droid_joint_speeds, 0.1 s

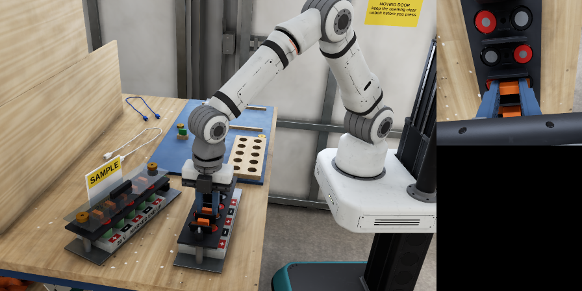R joints -32 33 94 0 53 -45, 540 304 90, 0 0 -100, -98 22 0, 25. Torso joints 441. Camera 550 1066 667, -4 -88 -47, -100 3 2

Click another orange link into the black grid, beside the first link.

[0.00, 0.01, 0.02, 0.01, -0.02, 0.00, 0.68, 0.000]
